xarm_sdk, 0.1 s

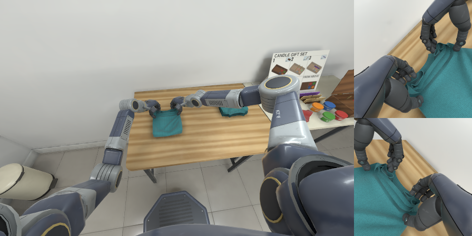R 628 -72 842, 4 20 -98, 88 46 12, 40, tips 15 19 124, 21 74 125, 4 74 125, -12 75 121, -28 77 109. L 625 50 841, 3 -19 -98, -88 46 -12, 40, tips 15 -19 124, 21 -74 125, 4 -74 125, -13 -75 122, -28 -76 109. Base. Head -8 52. Camera 109 -11 1439, 61 -8 -79, -14 -99 0
right.set_servo_cartesian([628.0, -72.1, 841.7, 172.8, -9.1, 118.6])
right.set_gripper_position(358)
right.move_thumb(15.0, 18.8, 124.1)
right.move_index(21.2, 74.1, 125.2)
right.move_middle(4.0, 74.4, 125.2)
right.move_ring(-12.1, 75.1, 121.3)
right.move_little(-27.6, 76.7, 108.8)
left.set_servo_cartesian([625.0, 50.4, 841.1, -173.2, -8.6, -118.3])
left.set_gripper_position(356)
left.move_thumb(14.8, -19.0, 124.3)
left.move_index(21.2, -74.1, 125.1)
left.move_middle(3.6, -74.2, 125.1)
left.move_ring(-12.5, -74.7, 121.7)
left.move_little(-27.7, -76.5, 109.0)
base.move(0.0, 0.0, 0.0)
head.move(-7.9, 52.0)

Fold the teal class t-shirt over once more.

right.set_servo_cartesian([637.2, -71.3, 842.1, 169.2, -9.0, 118.7])
right.set_gripper_position(357)
right.move_thumb(14.5, 18.5, 123.9)
right.move_index(21.3, 74.8, 125.0)
right.move_middle(3.9, 74.8, 125.6)
right.move_ring(-12.1, 75.2, 121.3)
right.move_little(-27.9, 76.4, 109.3)
left.set_servo_cartesian([635.2, 50.6, 841.5, -169.6, -8.3, -118.3])
left.set_gripper_position(358)
left.move_thumb(14.5, -19.2, 124.0)
left.move_index(21.3, -74.8, 125.2)
left.move_middle(3.7, -74.2, 125.1)
left.move_ring(-12.1, -74.7, 121.3)
left.move_little(-28.1, -76.2, 109.5)
